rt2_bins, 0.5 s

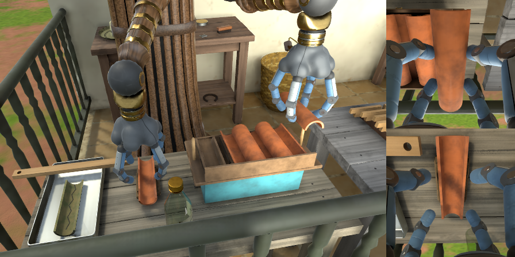R 600 -91 78, 0 1 -100, 71 70 1, 88, tips 0 -54 179, 54 0 179, 0 54 179, -54 0 179. L 610 349 221, 9 0 -100, -70 71 -6, 68, tips 0 44 179, 44 0 178, 0 -44 178, -43 1 178. Camera 1202 -33 655, -79 12 -60, 17 99 -3

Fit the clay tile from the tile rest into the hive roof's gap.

0 128 131 123 129 128 129 140 128 128 128 128 128 128 128 128 128 128 128 128 128 128 128 128 128 128 186 128 128 128 128 128 128 128 128 128 128 127 128
